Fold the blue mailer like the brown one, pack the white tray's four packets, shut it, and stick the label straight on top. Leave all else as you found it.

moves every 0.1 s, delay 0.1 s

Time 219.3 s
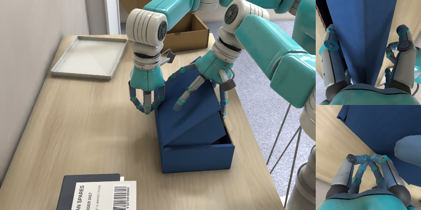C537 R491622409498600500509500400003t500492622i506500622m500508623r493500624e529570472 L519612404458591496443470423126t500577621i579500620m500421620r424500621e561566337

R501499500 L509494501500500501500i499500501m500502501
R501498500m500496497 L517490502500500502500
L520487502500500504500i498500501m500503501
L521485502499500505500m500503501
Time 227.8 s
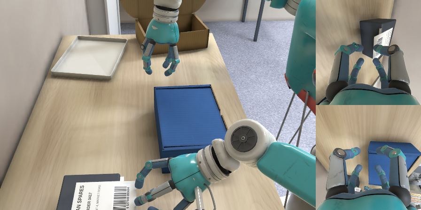C537 R498607434487598489576503435051t500468623i532500623m500532623r468500623e531564508 L493622342421561497459444428036t500525623i524500623m500475623r475500623e587584294

Lt500499500m500501500
L496499500t500495500i496500500m500505500r504500500
L488499500e493497506
L483498500t500496500i496500500m500505500r505500500
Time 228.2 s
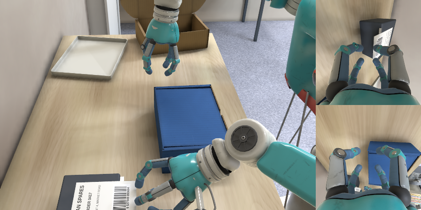C537 R498607434487598489576503435051t500468623i532500623m500532623r468500623e531564508 L491622342421561497459444428031t500522623i523500623m500478623r477500623e585583295

L482498500m500502499r502500499
L487499500t500494498i492500497m500509497r508500497
L495497500t500496500i497500500m500504500r504500500
L500496500t500496500i497500501
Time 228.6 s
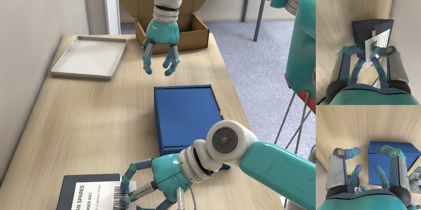C537 R498608434487598489576503435051t500468623i532500623m500532623r468500623e531564508 L484622342421561497459444428020t500517622i517500622m500484622r482500622e582583298

L501496500t500497501i498500502m500502502r502500502
Lt500496501i496500501m500504501r503500501
Lt500496500i495500500m500505500r505500500
Lt500495500i494500500m500506500r506500500
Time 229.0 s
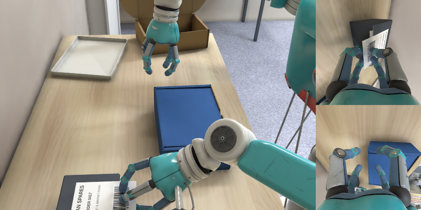C537 R498608434487598489576503435051t500468623i532500623m500532623r468500623e531564508 L484621342421561497459444428013t500513623i515500624m500486624r485500623e582583298

Lt500499500i494500500m500506500r506500500
Li494500499m500501499r500500499
Lt500495497i493500496m500508495r507500496
Lt500489494i485500490m500516490r516500490
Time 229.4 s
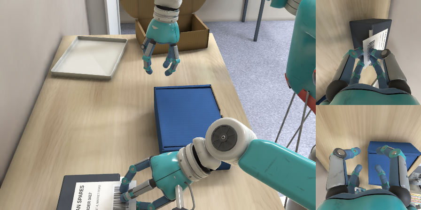C537 R498607434487598489576503435051t500468623i532500623m500532623r468500623e531564508 L485621342421561497459444428008t500511624i510500624m500489624r487500624e582583298

L500497500t500484490i479500485m500522485r524500485
L500495500t500483490i478500485m500523485r525500484
L500488500i480500486
L499477500t500487492i480500486r521500486
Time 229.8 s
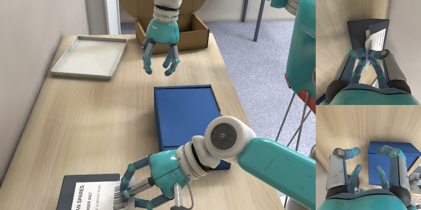C537 R498608434487598489576503435051t500468623i532500623m500532623r468500623e531564508 L484619342421561497459444428000t500506621i506500621m500494621r492500622e582582298

L498462500m500521485
L497452500e496474505
Re501496500 L499455506t500493496i487500492m500514491r512500492
L505464514
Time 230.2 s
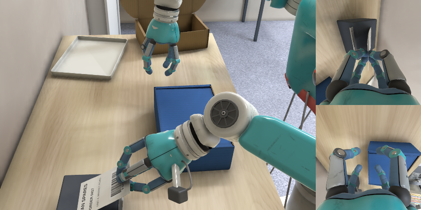C537 R498608434487598489576503435051t500468623i532500623m500532623r468500623e531564508 L482603342421561497459444428000t500506621i506500621m500494621r493500621e581572299

L514476524500499500500i486499491r513500492
L522488533
L527495539
L530499541
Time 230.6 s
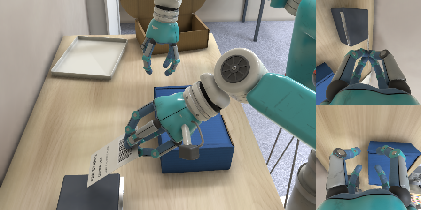C537 R498607434487598489576503435051t500468623i532500623m500532623r468500623e531563508 L491595356421561496460444427000t500507622i506500621m500494621r493500621e579569303

L530501542500499500500e489495514
L530501543
L531501543500499500500
L531501543
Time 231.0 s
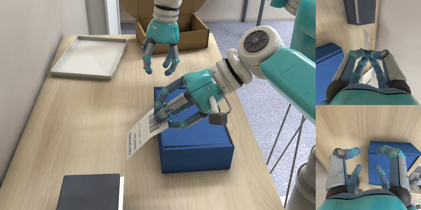C537 R498607434487598489576503435051t500468623i532500623m500532623r468500623e531563508 L502596373421561495461444427000t500507622i506500621m500494621r493500621e573567311

L531501543500499499500
L531501543500499499500e483494533
L531501542e484494538
L531501542500499500500i486499491m501515491r513499492e485495540
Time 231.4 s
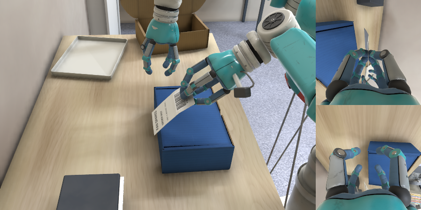C537 R498607434487598489576503435051t500468623i532500623m500532623r468500623e531563508 L515597391421561494462444427000t500507622i506500621m500494621r493500621e565565325

L523501531i486499491m501515491r513499492
L510499514i486499491m501515491r513499492
Li486499491m501515490r514499491
Li486498491m501515490r514499491
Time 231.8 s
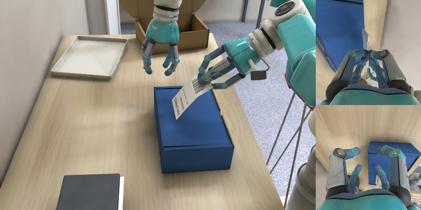C537 R498607434487598489576503435051t500468623i532500623m500532623r468500623e531563508 L523597402421561493462444426000t500507622i506500621m500494622r493500621e563564333

L501499500i486498491m502515490r514499491
R504499493501500499500 L498504501i486498491m502515490r514499491
R508501482503500497500 L494512501i486498491m502515490r514498491
R511502474505500496500 L498517501t501493496i486498491m502515490r514498491
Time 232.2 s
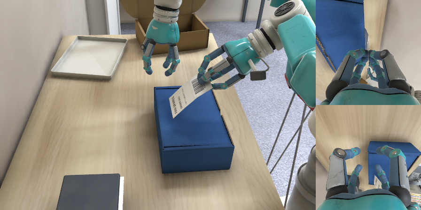C537 R499608432488599490576502435051t500468623i532500623m500532623r468500623e530563503 L522599402421561494462444426000t500507622i506500621m500494621r493500621e562566333

R512502472505500496500 L509518502i486498491m502515490r514498491
R513502473505500496500 L517520502i486498491m502515490r514498491
R512503474504500496500 L518522502i486498491m502515490r514498491
R510504474503500497500 L514524501t501493496i486498491m502515490r514498491
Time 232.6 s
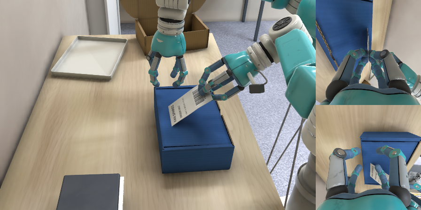C537 R505610419495600498576502435051t500468623i532500623m500532623r468500623e529563489 L527610403421561494462444426000t500507622i506500621m500494621r493500621e561572335

R509505476502500499500 L511525501t501493496i486498491m502515490r514498491e498513504
R508505478 L508519501i486498491m502515490r514498491
R507505478 Li486498491m502515490r514498491
R507506478 Lt501494496i486498491m502515490r514498491
